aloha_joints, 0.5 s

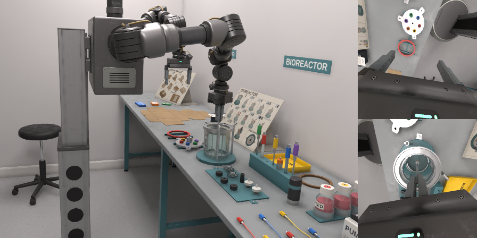R joints 101 -2 -118 86 -62 13 70, 520 -12 197, 0 0 -100, 95 32 0, 7. L joints 117 40 -107 135 -76 15 99, 399 254 324, 0 0 -100, -99 -10 0, 110. Torso joints 814. Base. Camera -116 -1385 552, 30 92 -24, 95 -30 5
[2.050, 0.705, -1.868, 2.358, -1.328, 0.268, 1.736, 1.00, 1.768, -0.041, -2.059, 1.500, -1.085, 0.229, 1.228, 0.06, 0.814, 0.000, 0.000, 0.000]

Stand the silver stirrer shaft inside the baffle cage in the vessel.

[2.050, 0.705, -1.868, 2.358, -1.328, 0.269, 1.737, 1.00, 1.766, -0.042, -2.060, 1.500, -1.084, 0.227, 1.228, 0.18, 0.813, 0.000, 0.000, 0.000]
